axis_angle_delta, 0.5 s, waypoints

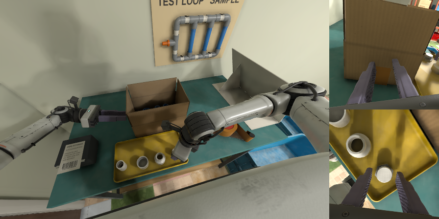R 299 -114 833, 11 11 -99, 73 -68 0, 50. L 520 101 887, -7 -97 -24, -95 -1 32, 35. Base. Head -14 50. Camera 145 -19 1338, 62 -16 -77, -24 -97 0

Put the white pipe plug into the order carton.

right position: 0.0 0.0 -0.5; rotation: 0.50 -0.85 -0.12 0.1; gripper: 1.0
left position: 0.0 0.0 0.0
base: 0.0 0.0 0.0
